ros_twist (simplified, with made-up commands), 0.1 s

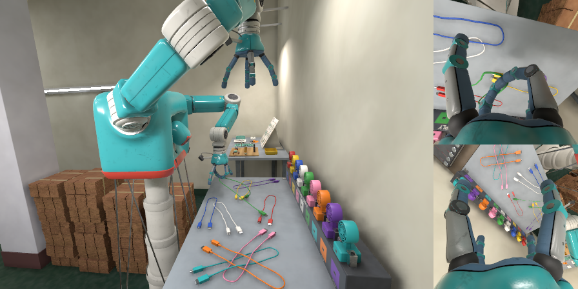R 383 -229 510, 0 0 -100, 0 100 0, 126, tips 0 -73 123, 72 0 123, 0 72 123, -72 0 123. L 271 127 99, 0 0 -100, -77 64 0, 0, tips 0 3 111, 75 0 122, 0 -6 111, -83 0 119. Base. Camera 318 -886 465, -6 98 -19, 100 5 -5

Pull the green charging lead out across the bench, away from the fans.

right_twist: {linear: {x: 0.000, y: 0.000, z: 0.000}, angular: {x: 0.00, y: 0.00, z: 0.00}}
right_gripper: {position: 0.126}
right_thumb: {thumb_x: 0.000, thumb_y: 0.000, thumb_z: 0.000}
right_index: {index_x: 0.000, index_y: 0.000, index_z: 0.000}
right_middle: {middle_x: 0.000, middle_y: 0.000, middle_z: 0.000}
right_ring: {ring_x: 0.000, ring_y: 0.000, ring_z: 0.000}
left_twist: {linear: {x: -0.091, y: 0.049, z: -0.146}, angular: {x: 0.00, y: 0.00, z: 0.00}}
left_gripper: {position: 0.000}
left_thumb: {thumb_x: 0.000, thumb_y: 0.000, thumb_z: 0.000}
left_index: {index_x: 0.000, index_y: 0.000, index_z: 0.000}
left_middle: {middle_x: 0.000, middle_y: 0.000, middle_z: 0.000}
left_ring: {ring_x: 0.000, ring_y: 0.000, ring_z: 0.000}
cmd_vel: {linear: {x: 0.000, y: 0.000}, angular: {z: 0.00}}
